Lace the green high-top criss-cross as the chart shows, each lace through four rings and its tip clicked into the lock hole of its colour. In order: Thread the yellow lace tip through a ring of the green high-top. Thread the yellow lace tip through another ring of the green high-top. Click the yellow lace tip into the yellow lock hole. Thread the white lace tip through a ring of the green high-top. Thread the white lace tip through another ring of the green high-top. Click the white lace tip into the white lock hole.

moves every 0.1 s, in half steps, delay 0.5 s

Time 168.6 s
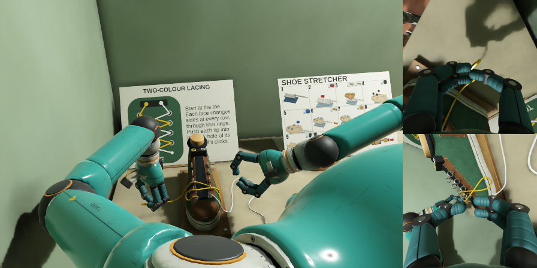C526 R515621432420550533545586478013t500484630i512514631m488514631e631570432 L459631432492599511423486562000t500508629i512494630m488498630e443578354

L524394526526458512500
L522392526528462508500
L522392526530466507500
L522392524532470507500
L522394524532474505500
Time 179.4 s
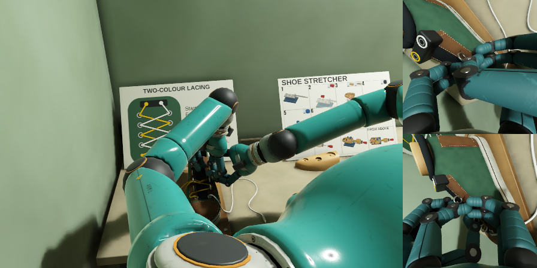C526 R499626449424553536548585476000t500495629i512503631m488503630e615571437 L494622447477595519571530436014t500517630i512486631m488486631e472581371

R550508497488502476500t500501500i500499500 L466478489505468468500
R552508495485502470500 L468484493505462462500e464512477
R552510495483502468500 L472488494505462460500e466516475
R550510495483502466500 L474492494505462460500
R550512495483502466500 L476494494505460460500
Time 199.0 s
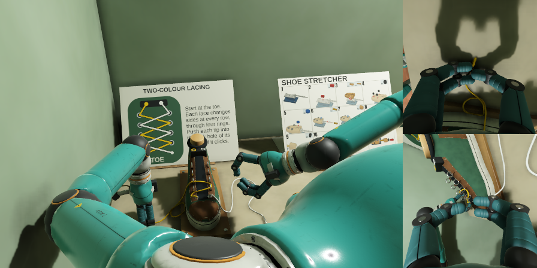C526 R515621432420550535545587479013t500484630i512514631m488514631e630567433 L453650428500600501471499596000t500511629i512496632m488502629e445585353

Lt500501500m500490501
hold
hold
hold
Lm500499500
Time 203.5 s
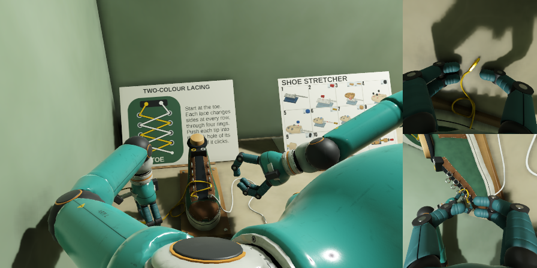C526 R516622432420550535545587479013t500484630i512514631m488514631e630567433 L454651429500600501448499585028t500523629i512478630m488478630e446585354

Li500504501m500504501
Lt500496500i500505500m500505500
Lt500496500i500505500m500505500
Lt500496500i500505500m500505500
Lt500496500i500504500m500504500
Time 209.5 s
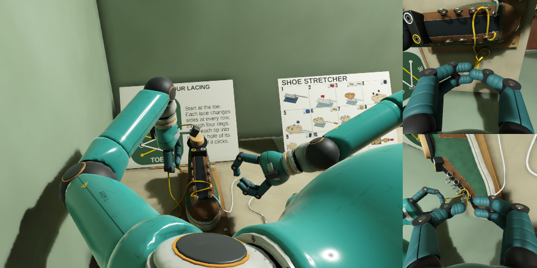C526 R515621432420550535545587479013t500484630i512514631m488514631e630567433 L475613442502598521504521402000t500507630i512495631m488499631e450576361

L524510498504448502500e520504512
L526512502504448502500
L528514504504452502500
L526520510502470502500
L520524514502488500500
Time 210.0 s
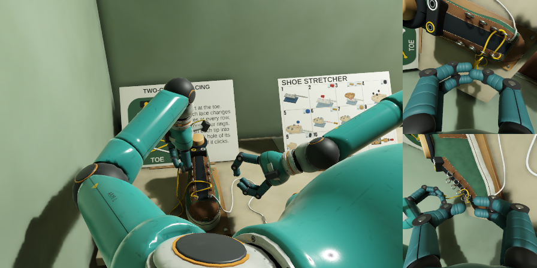C526 R515621432421550535545587479013t500484630i512514631m488514631e630567433 L480614442491597523550524417000t500507630i512495631m488499631e455579363

L512518512
L506512508500500500500
hold
hold
hold
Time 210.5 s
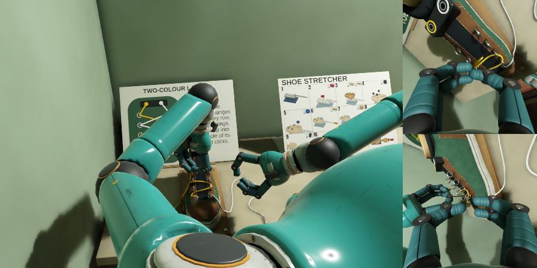C526 R516621432421550535545587479013t500484630i512514631m488514631e630567433 L487619444482596520575527439000t500507630i512495631m488499631e463580368

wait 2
R498502506 L502502502502504500500
R494506514500498500500 L504504502506506500500
R490512526500496500500 L506506502508506500500
R485516536 L508506504506506500500
R483518540500496500500 L510506504504504500500
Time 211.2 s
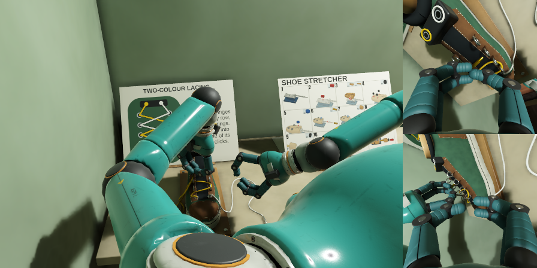C526 R515621432420550535545587479013t500484630i512514631m488514631e630567433 L487621445482596520575527439000t500507630i512495631m488499631e464581368

R483518542 L512508504i500503498
R481512542500496502500 L512506502m500503498
R477508540 L514502502t500496497
R475504536500498500500 L514502502t500496498
R476498530500498500500 L512500502t500497498
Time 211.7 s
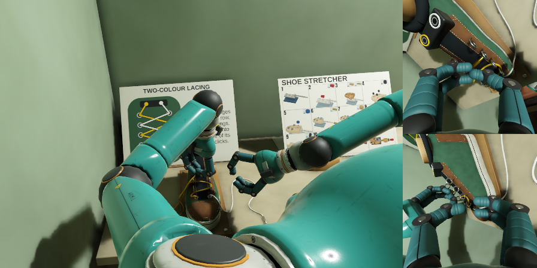C526 R512625439420550532546587480013t500484630i512514631m488514631e628568433 L489621446483595527572530437000t500507630i512495631m488499631e463583367

R476494522500498500500 L508500500t500498499i500502499m500502499
R478494514 L506500500
R484494508
R490496502
hold
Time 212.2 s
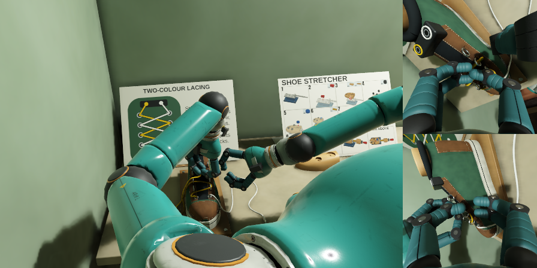C526 R506627450418549530546587481013t500484630i512514631m488514631e623568435 L493622447483595527572530437000t500507630i512495631m488499631e465583368

hold
hold
hold
hold
R500500500498502496500
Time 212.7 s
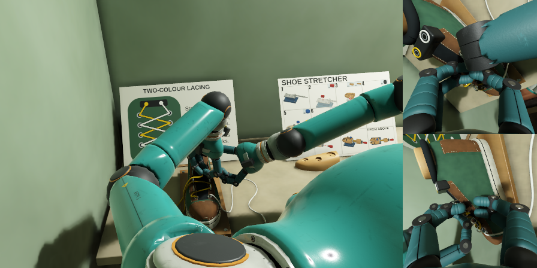C526 R502626452418549530546587481013t500484630i512514631m488514631e619567436 L494622447483595527572530437000t500507630i512495631m488499631e465583368

R498502496494506490500
R496504492488510484500
R494504490486512480500
R490502490490508484500
R488500494
R490498498
R492498498
hold
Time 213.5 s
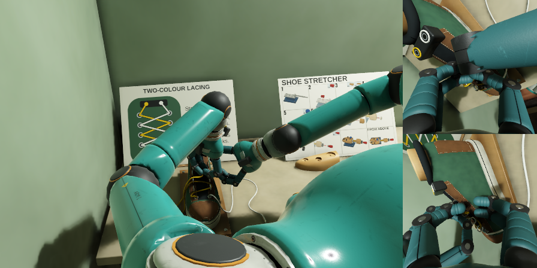C526 R502626450426560531553580472013t500484630i512514631m488514631e613559437 L494622447483595527572530437000t500507630i512495631m488499631e465583368

hold
hold
hold
R496500500t500505500i500496500m500496500
R494498500t500506500i500495500m500495500
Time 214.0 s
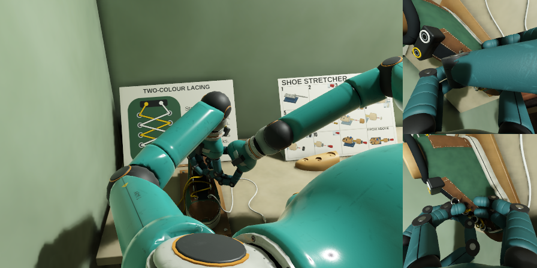C526 R499626449429563531555578470013t500484630i512514631m488514631e609557438 L494622447483595527572530437000t500507630i512495631m488499631e465583368

Ri500495500m500495500
Rt500504500i500495500m500495500
Rt500503500i500495500m500495500
Rt500503500i500495500m500495500
Rt500499500i500500499m500499500
Rt500501498i500499499m500498498
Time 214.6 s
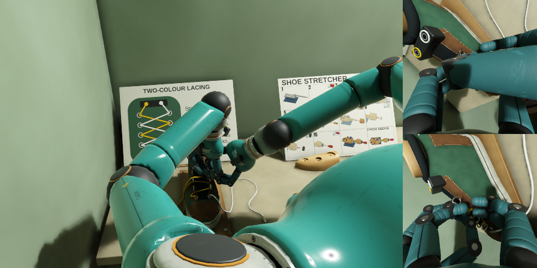C526 R499626449428563531555578470003t500490629i512510631m488510631e608557438 L494622447483595527572530437000t500507630i512495631m488499631e465583368

Rt500504496i500498497m500496496
R498500500t500506496i500496498m500495496
hold
Rm500496498
Rt500501500i500500501m500497499
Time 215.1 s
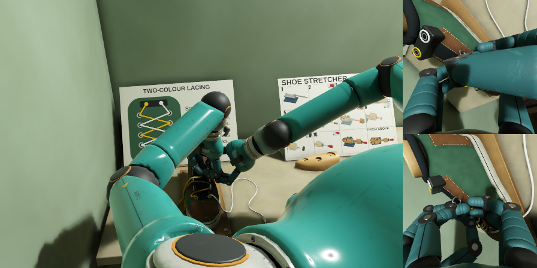C526 R499626449429563531555578470000t500491629i512506630m488507631e608557438 L494622447483595527572530437000t500507630i512495631m488499631e465583368

Rt500500501m500498500
hold
Ri500499499m500497498 Lt500497498i500503498
Rt500502499i500498499m500496498
Rm500496497
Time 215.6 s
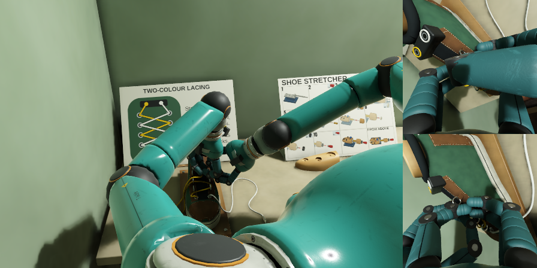C526 R498626449429563531555578470000t500495627i512504629m488506630e608557438 L493622447483595527572530437000t500507630i512495631m488499631e465583368

Rt500503498m500495497
Rt500504498i500497498 Lt500498499
Li500502499
Rm500494497
Rt500504498i500497499
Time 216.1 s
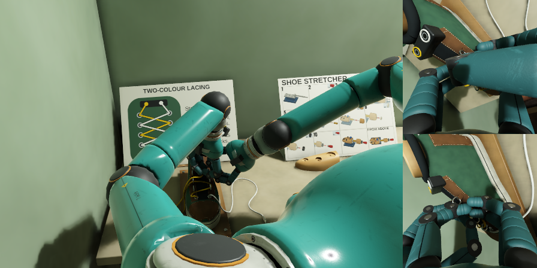C526 R498626449429563531555578470000t500494628i512503629m488506630e608557438 L493622447483595527572530437000t500507630i512495631m488499631e465583368

R502502500
R504502500 Lm500501499
R506502500t500503498m500495498 Lt500499499
R508502502t500501500i500499500m500497499
hold
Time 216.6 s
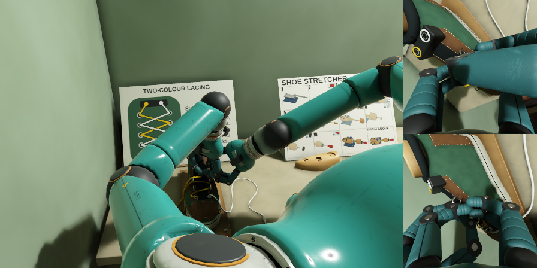C526 R498626449429563531555578470000t500495627i512503629m488506630e608557438 L493622447483595527572530437000t500507630i512495631m488499631e465583368

Rt500502499
Rt500504498m500497498
R502500500t500504497i500498499
Rt500505496i500498498m500496497
Ri500497498
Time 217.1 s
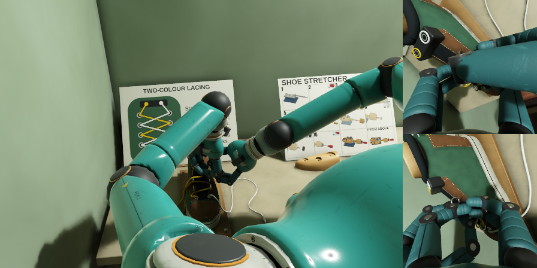C526 R500626449428563531555578470000t500494629i512503630m488505631e609557438 L494622447483595527572530437000t500507630i512496631m488499631e465583368

Rt500506496m500495497
Ri500497498
Li500501499
Ri500497498 Lt500501499i500498499m500498500
Lt500505500i500493500m500492500
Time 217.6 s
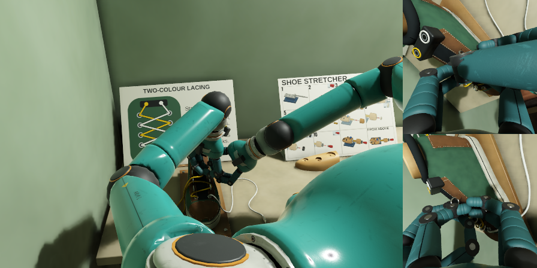C526 R500626449429563531555578470000t500494628i512502629m488505630e609557438 L494622447483595527572530437000t500508630i512496631m488499630e466583368

Lt500507500i500490500m500488500
Lt500507500m500489500
Lt500504500
hold
hold
Lt500502501
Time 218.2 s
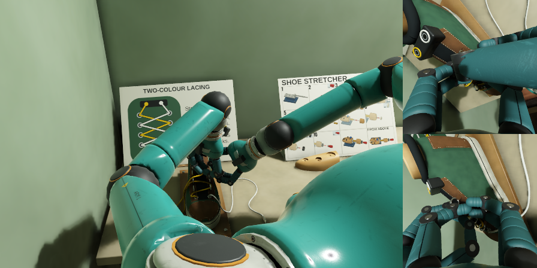C526 R500626449429563531555578470000t500495628i512502629m488505630e610557438 L493622447483595527572530437003t500511629i512491631m488493630e465583368

R500498500
L500500500
hold
L500498500
R502500500 L500498498
R506502502 L498496496
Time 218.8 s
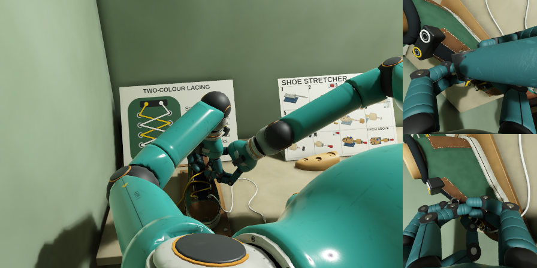C526 R500626449429563531555578470000t500495628i512502629m488505630e610557438 L494622447483595527572530437012t500515629i512486631m488486630e465583368

R512504502 L492488494t500499500
R518504502 L488480490500498496500
R528506500498500496500 L480472486500490488500
R536508499496500490500 L470468484500482480500
R546508497490500480500 L466472485500472472500
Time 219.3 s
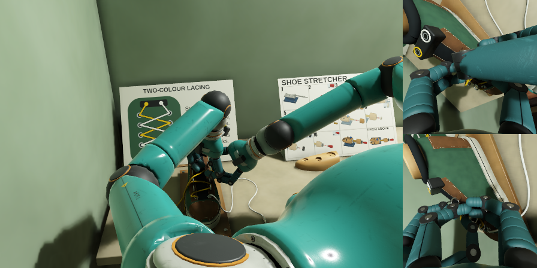C526 R500626449429563531555578470000t500495628i512502629m488505630e610557438 L493622446483595527572530437014t500516630i512486631m488486630e465583368

R554510495487502470500 L468480489501464464500
R558510493485502466500 L472486494501462460500e472514478
R558512493485502466500 L474490496501462460500
R558514495485502466500e476436486 L476494496503462460500
R560516493485502464500e476450488 L476496496503462460500
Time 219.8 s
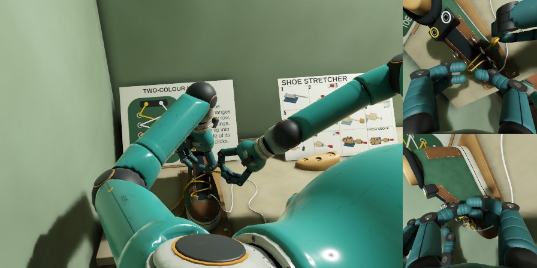C526 R509628449434570529562572468000t500495628i512502629m488505630e614552437 L487614442494596526583519448013t500515630i512486631m488486630e458583364

R562520493485502466500e486470492 L478496494503462460500
R564530493483502466500 L482502492503462460500
R566532493485502468500i500498499m500496499 L484504492503464462500
R566536493487502468500 L484508492501464462500
R566540493487502470500e506528508 L486512490501462460500
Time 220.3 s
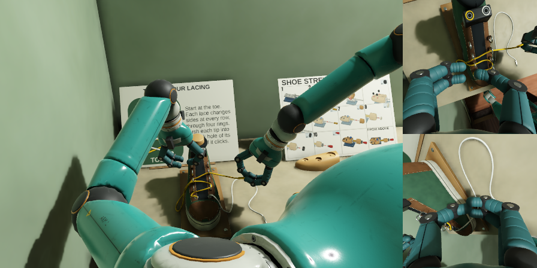C526 R527632448460590519579544458000t500495628i512502629m488505630e610534433 L481611441521593530597484481012t500515630i512486631m488486630e452589357

R564542493486500474500e510534510 L488514490503462460500
R556540497490500482500 L490514490503462460500
R544538497496500488500 L490516490503462460500
R528532498 L490514490503462460500
R518530498 L490518490503464462500
